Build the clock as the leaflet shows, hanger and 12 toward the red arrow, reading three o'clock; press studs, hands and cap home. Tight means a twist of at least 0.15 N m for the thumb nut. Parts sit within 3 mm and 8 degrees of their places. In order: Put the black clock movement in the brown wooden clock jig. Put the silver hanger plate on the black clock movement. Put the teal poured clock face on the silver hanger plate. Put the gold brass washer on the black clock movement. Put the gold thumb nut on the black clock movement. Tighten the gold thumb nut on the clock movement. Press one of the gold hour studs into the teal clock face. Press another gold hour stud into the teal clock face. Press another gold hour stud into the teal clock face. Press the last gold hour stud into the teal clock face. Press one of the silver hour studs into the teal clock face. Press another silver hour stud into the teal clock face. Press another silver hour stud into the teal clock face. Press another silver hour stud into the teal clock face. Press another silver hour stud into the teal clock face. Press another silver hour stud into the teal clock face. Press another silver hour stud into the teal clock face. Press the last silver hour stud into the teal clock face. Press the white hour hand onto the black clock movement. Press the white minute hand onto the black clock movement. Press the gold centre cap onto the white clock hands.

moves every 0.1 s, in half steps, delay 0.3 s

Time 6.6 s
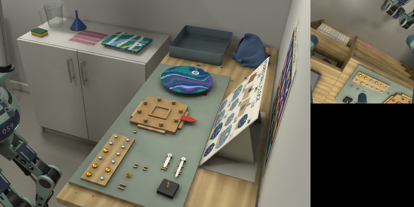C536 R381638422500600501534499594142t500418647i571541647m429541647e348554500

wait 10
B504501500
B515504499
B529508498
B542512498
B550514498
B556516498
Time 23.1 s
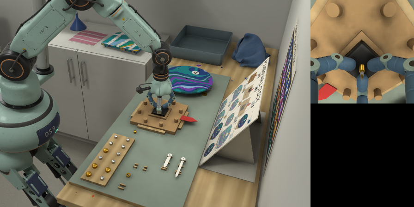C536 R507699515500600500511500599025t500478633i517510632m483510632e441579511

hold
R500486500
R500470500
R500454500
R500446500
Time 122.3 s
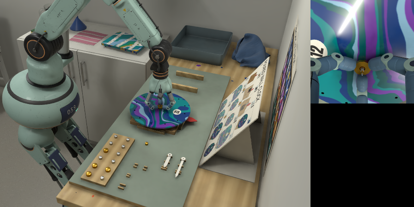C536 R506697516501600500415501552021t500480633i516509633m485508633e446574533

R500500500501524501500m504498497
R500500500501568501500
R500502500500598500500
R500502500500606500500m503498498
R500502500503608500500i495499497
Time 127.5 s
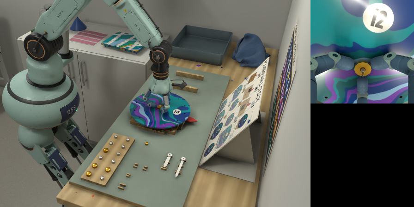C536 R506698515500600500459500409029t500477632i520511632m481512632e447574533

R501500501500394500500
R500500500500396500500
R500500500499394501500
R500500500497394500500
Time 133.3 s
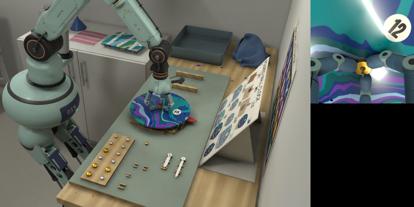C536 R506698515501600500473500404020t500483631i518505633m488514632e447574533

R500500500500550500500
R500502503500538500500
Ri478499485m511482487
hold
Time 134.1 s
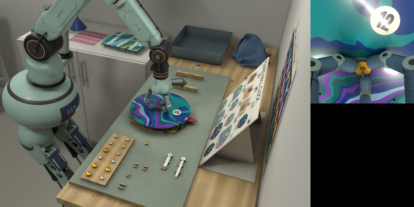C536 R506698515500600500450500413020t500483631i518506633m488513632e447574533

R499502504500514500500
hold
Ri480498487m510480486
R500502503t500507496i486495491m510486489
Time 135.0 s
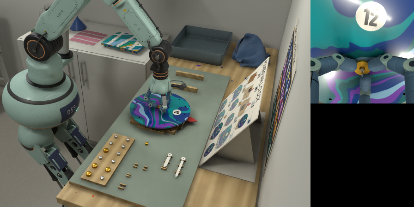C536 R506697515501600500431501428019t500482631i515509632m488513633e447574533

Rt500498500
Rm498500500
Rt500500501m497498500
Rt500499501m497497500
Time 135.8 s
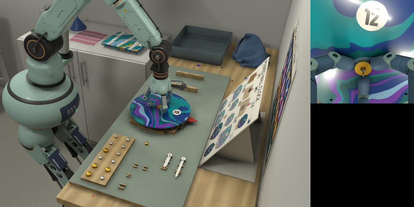C536 R506698516501600500431500428029t500477632i519511632m481513633e447574533

R494474494500472500500t500502499i498499499m502498499
R489476489499452501500t500506497i492495495m508495495
R483478480499442501500t500500501i499499500m501499500
R477482472500438500500t500505498i493496497m507496497
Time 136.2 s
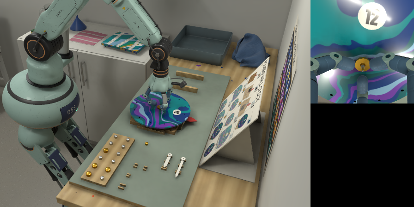C536 R506695515501600500435501424022t500480631i517509631m484510631e445573534

R471488466500440500500t500500501i500500502m500500502
R467492462500440500500t500498502i503502504m496502504
R464496457499440501500i505503504
R461498454499440501500m496502502
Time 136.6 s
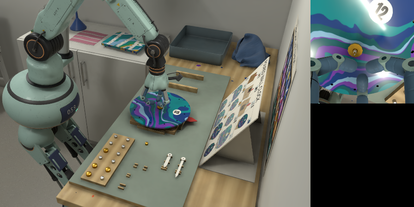C536 R501690510501600500478500402012t500484630i511506629m489507629e440569532

R460498453499440501500
R460500453499438501500
R458502454500438500500
R460500453500438500500
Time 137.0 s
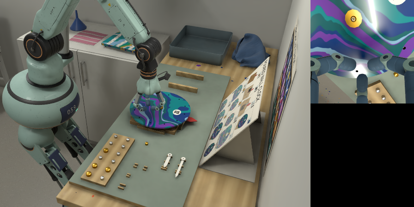C536 R493689500500600500523500403021t500481633i516509633m484509632e436567529

R461500454497440500500
R460500453497440500500
R460500453499438501500
R460500453499440501500
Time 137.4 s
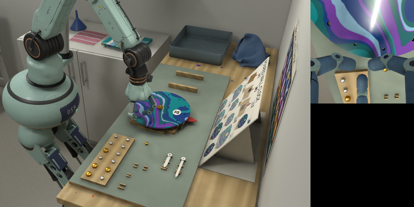C536 R485689491501600501560500420022t500481633i516509633m484509632e433566526

R460500453499438501500
R460500453499438501500
R460500453499440501500
R460502453499438501500
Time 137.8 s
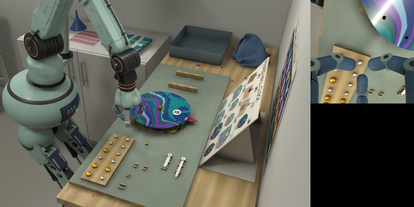C536 R475689479501600500592499461022t500481633i516509633m484509632e429566522

R461502457499440501500
R463504458499440501500
R467506462499440501500
R470508465499438501500
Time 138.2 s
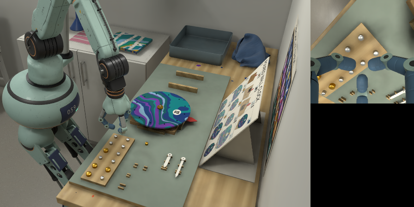C536 R466690469500600501600499506022t500481633i516509633m484509632e427566517

R476512471499438501500
R481516476500442500500
R486520483500464500500
R490524487
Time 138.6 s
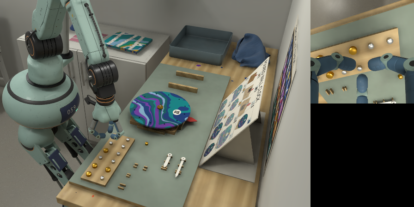C536 R459691462500600500587500550022t500481633i516509633m484509632e425568513

R496516493497498500500
hold
R499500501500500500500
hold
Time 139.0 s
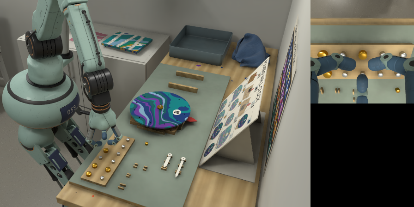C536 R457696459500600500577500563022t500481633i516509633m484509632e426570510

R500500500
hold
R501508501
R503516503
R503524503
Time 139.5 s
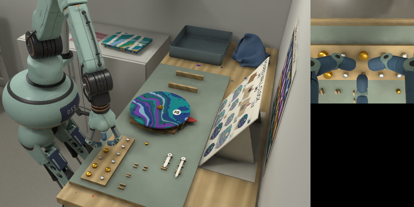C536 R457696459500600500577500563022t500481633i516509633m484509632e426570510

R501530501
R500530500
R500528500
R500520500
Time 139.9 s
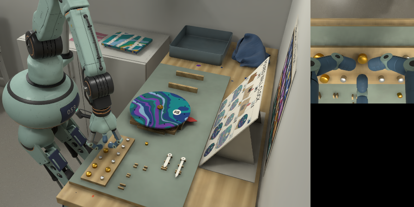C536 R458700459500600500577500563022t500481633i516509633m484509632e428572508

R500514500
hold
hold
Rt500506500i495498500m504498501
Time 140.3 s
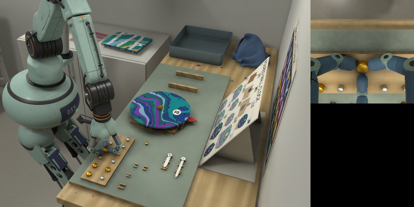C536 R458705459500600500577500563022t500481633i516509633m484509632e429575505

hold
Ri495497500m504498500
Rt500499500i500500499m505497500
Rt500501499i497498498m503498498
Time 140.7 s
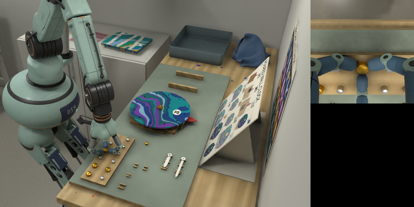C536 R458705459500600500577500563016t500485633i514508633m486508633e430575505

Rt500504497i494496496m505497496
R500502500t500504498i495497497m503498497
hold
hold
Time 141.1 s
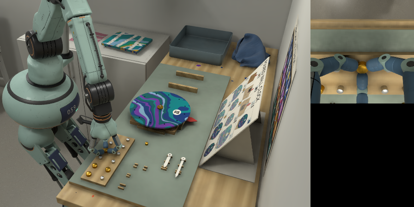C536 R458705459500600500577500563014t500485633i513507633m488507633e429574505

R500490500
R501480501
R504468504
R510458507
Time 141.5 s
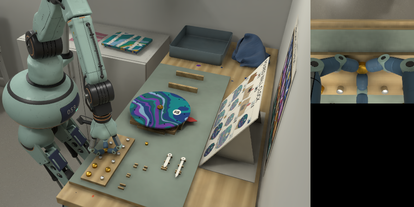C536 R458705459500600500577500563013t500485633i513507633m487507633e429574506

R530454518
R550458532
R570472543
R581486551
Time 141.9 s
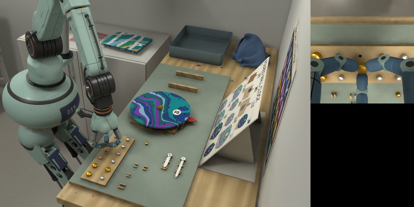C536 R461696461500600500577500563013t500485633i513507633m487507633e428570511

R589496555
R590498557
R590500557
R589500558
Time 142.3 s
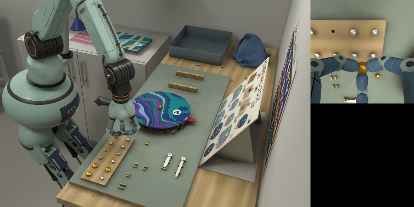C536 R475692470500600500577500563013t500485633i513507633m487507633e431569516

R590500557
R590500557
R590500557
R587500557
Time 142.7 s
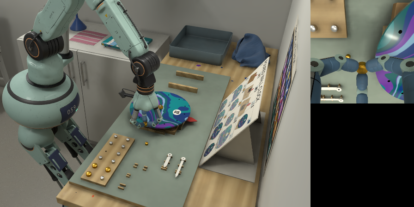C536 R497692484499600500577501563013t500485633i513507633m487507633e442574521

R583500552
R577500550
R567500543
R556500534
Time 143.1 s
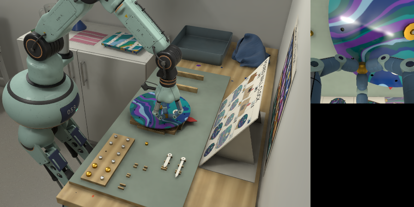C536 R516692496499600500577501563013t500485633i513507633m487507633e451580525

R543500528
R531500519
R514500508
hold
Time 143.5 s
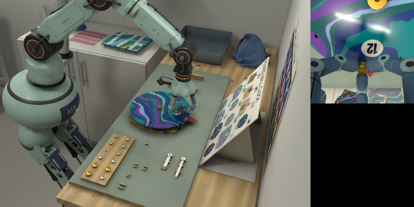C536 R528692503500600500577501563013t500485633i513507633m487507633e456585528

R500500500501500499500
hold
hold
R500504500
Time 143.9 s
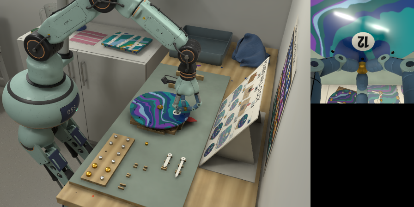C536 R531692505500600500577500563013t500485633i513507633m487507633e458587529

R499506501
R499510501
R501514501
R500518500
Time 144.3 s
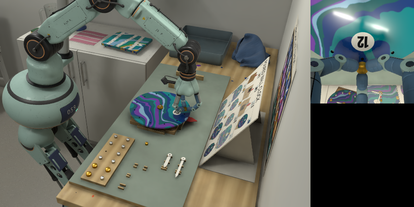C536 R531693505500600500577500563013t500485633i513507633m487507633e459587529

R500516500
R500514500
R500510500
R500506500
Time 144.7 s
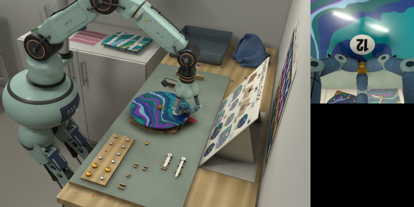C536 R531696506500600500577500563013t500485633i513507633m487507633e459589528

hold
hold
Rt500507495i491493493m509495494
Rt500513491i484489486m516491487
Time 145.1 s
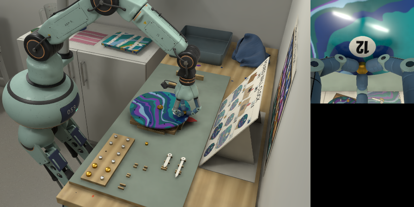C536 R531697506500600500577500563013t500485633i513507633m487507633e460590528

Rt500518486i478486479m522488479
Rt500517487m521488480
hold
hold
R500500503
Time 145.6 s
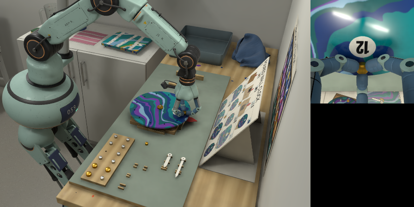C536 R531698506500600500577500563012t500486632i513507632m488507632e460590528

R499502504
hold
R496504504t500518486i477486477m523487478
Rt500520484i474484474m525485475
R494506503t500522482i473483470m527484471
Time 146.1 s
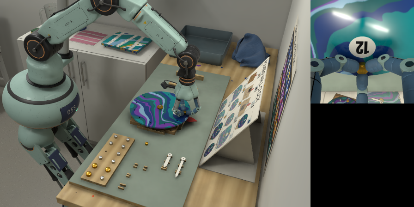C536 R531698506500600500577500563012t500486632i512507632m488507632e460589528

R494510503t500523480i472482468m528484469
R496514501
R496516501
R496520501
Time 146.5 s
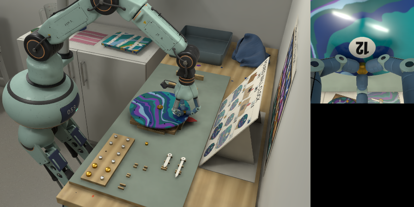C536 R531698506501600500577499563012t500486632i512508632m488507632e460589528

R496524501i471483468m529484468
R494524503
R494524503
hold
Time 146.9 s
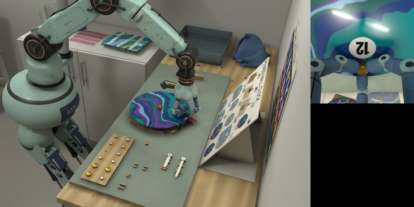C536 R531698506501600500577499563012t500487631i512508632m487507632e460589528

hold
R497518503
R499512501
R501508501
R503502500t500518487i476486478m524486478
R503500500t500507496i490494494m510495494
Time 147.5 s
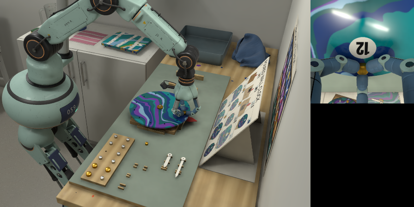C536 R531698506501600500577499563012t500487631i512508632m487507632e460589528

R503498500t500499500i500501500m499500500
R503496500t500497500i502502500m497502500
Rt500496499i503502500m496502500
hold
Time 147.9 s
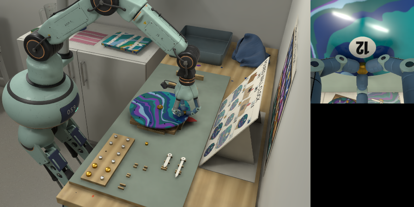C536 R531698506500600500577500563012t500486632i512507633m488507632e460590528

hold
Rt500499501i501500500m499501500
Ri501500500
R499500499i501500500
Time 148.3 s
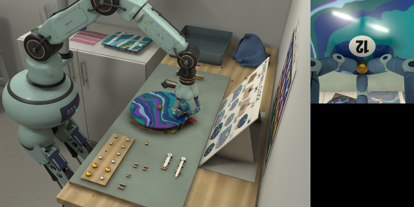C536 R531697506500600500577500563020t500482631i515510633m484509633e460590528

R497492497i501500500
R493484493
R478486479
R463496461
R447500446
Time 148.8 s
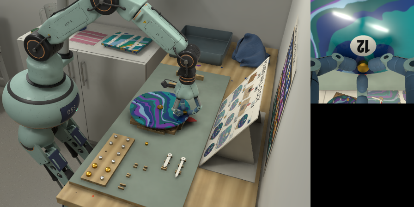C536 R530695505500600500577500563021t500481632i516509633m484509633e459588528

R435500435
R430500429
R425500425
R424500423499500501500
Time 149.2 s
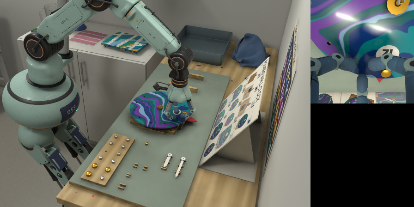C536 R520695494501600501577499563021t500481632i516509633m484509633e453584524

R425500422
R424502423
R424500423
R425500425
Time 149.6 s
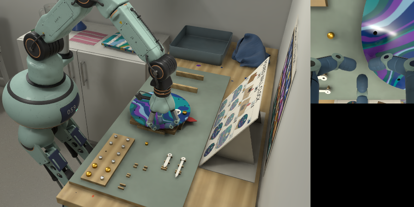C536 R505695480501600500577499563021t500481632i516509633m484509633e448580519

R427500423
R424500423
R425502425
R428502428
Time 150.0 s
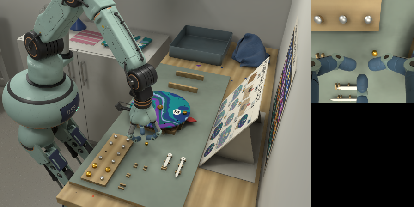C536 R487695461501600500577499563021t500481632i516509633m484509633e439578509

R432500432
R441500440
R451500450
R464502462
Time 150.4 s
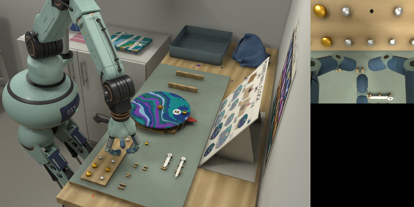C536 R471695445501600501577499563021t500481632i516509633m484509633e432579502

R473502474
R486502486
hold
hold
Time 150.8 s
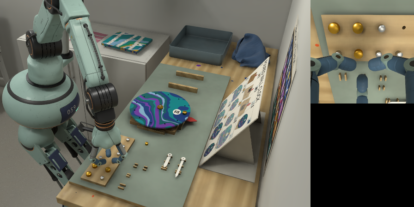C536 R462695437501600501577499563021t500481632i516509633m484509633e429580497

hold
hold
R501508501
R504516501
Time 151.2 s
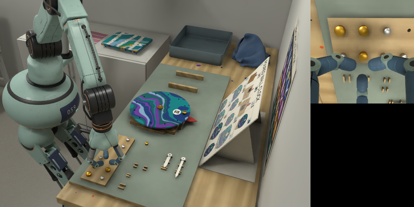C536 R462695436500600500577500563021t500481632i516509633m484509633e429580497

R504524501
R503530500
R500530500
R500526500
R500520500
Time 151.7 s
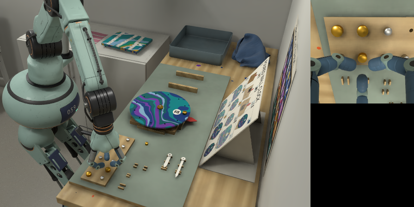C536 R462699436500600500577500563021t500481632i516509633m484509633e430583495

R500514500
R500508500
hold
hold
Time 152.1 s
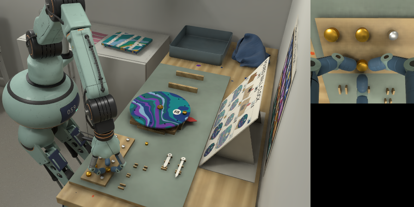C536 R462705436500600500577500563021t500481632i516509633m484509633e431585494

Rt500505500i496497500m504498500
hold
Ri496497500m504498500
Rt500499500i499500500m504497500
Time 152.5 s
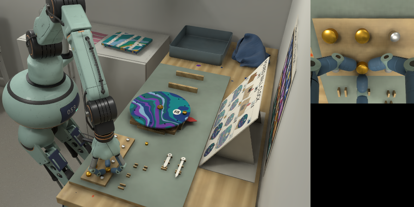C536 R462705436500600500577500563021t500481632i516509633m484509633e431585494

Rt500501499i497499498m502499499
R500500500t500503497i495497496m504498496
Rt500503498m503499497
Ri496498498
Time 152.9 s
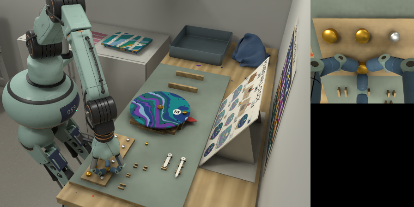C536 R462705436500600500577500563015t500484633i514508633m487507633e431585494

hold
hold
R500490500
R500480500
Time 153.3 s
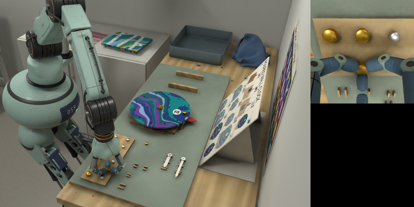C536 R462705436500600500577500563013t500485632i513507633m487507632e431585494

R503466506
R507456513
R520454531
R533460552
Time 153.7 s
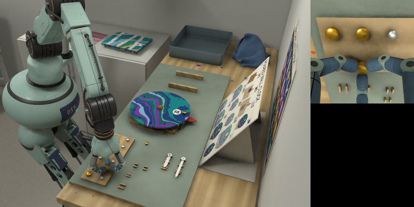C536 R462701437500600500577500563013t500485632i513507633m487507632e430583495

R546474573
R555486584
R557496588
R558500590
